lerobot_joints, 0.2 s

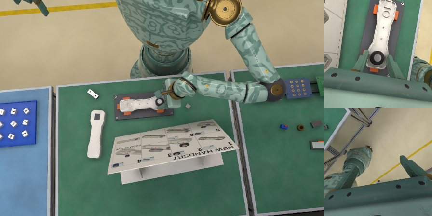R joints 28 133 -17 127 154 -88 43, 296 -414 258, 0 0 -100, 0 -100 0, 110. L joints 64 60 -75 137 81 -75 -143, 376 139 49, 25 -43 -87, -87 -50 0, 47. Torso joints 326. Base. Camera 639 271 1100, -22 -10 -97, -42 91 0
{"right_j1.pos": 27.8, "right_j2.pos": 133.3, "right_j3.pos": -16.8, "right_j4.pos": 127.3, "right_j5.pos": 153.7, "right_j6.pos": -87.7, "right_j7.pos": 42.7, "right_grip.pos": 100, "left_j1.pos": 63.9, "left_j2.pos": 60.0, "left_j3.pos": -75.1, "left_j4.pos": 137.0, "left_j5.pos": 81.0, "left_j6.pos": -74.7, "left_j7.pos": -142.9, "left_grip.pos": 43, "t1.pos": 326.4, "forward.pos": 0.0, "left.pos": 0.0, "turn_left.pos": 0.0}

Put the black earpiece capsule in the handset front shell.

{"right_j1.pos": 27.9, "right_j2.pos": 133.3, "right_j3.pos": -16.9, "right_j4.pos": 127.3, "right_j5.pos": 153.8, "right_j6.pos": -87.7, "right_j7.pos": 42.7, "right_grip.pos": 100, "left_j1.pos": 63.7, "left_j2.pos": 60.0, "left_j3.pos": -75.2, "left_j4.pos": 137.1, "left_j5.pos": 80.9, "left_j6.pos": -74.6, "left_j7.pos": -143.0, "left_grip.pos": 48, "t1.pos": 326.4, "forward.pos": 0.0, "left.pos": 0.1, "turn_left.pos": 0.0}
